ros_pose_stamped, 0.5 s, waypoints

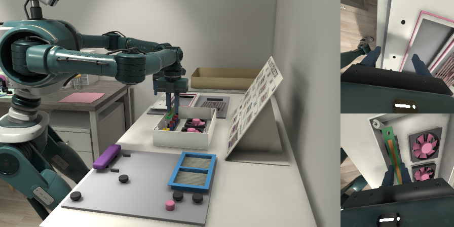R 498 -64 82, -1 0 -100, 94 -35 -1, 19. L 508 279 57, 0 -1 -100, 94 -34 0, 86. Base. Camera 345 -1228 462, 12 94 -32, 99 -13 -2
right_pose: {position: {x: 0.4981, y: -0.0642, z: 0.0821}, orientation: {x: -0.822, y: -0.570, z: 0.004, w: 0.003}}
right_gripper: {position: 0.0188}
left_pose: {position: {x: 0.5077, y: 0.2791, z: 0.0568}, orientation: {x: 0.819, y: 0.573, z: -0.004, w: 0.002}}
left_gripper: {position: 0.0860}
base: {forward: 0.0000, left: 0.0000, turn_left: 0.000}

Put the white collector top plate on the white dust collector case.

right_pose: {position: {x: 0.4981, y: -0.0642, z: 0.0681}, orientation: {x: -0.821, y: -0.571, z: -0.001, w: -0.001}}
right_gripper: {position: 0.0000}
left_pose: {position: {x: 0.5074, y: 0.2771, z: 0.0508}, orientation: {x: 0.817, y: 0.577, z: -0.002, w: 0.004}}
base: {forward: 0.0001, left: 0.0002, turn_left: 0.000}
